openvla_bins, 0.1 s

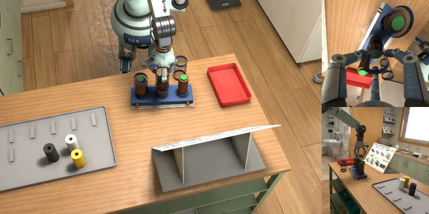R 7 -136 1426, -1 57 82, -9 -82 56, 51, tips 0 -33 146, 30 17 146, -28 16 146. Base. Camera 1276, 1 -56 -83

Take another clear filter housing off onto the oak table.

128 117 112 128 130 131 64 128 128 128 128 128 128 128 128 128 128 128 128
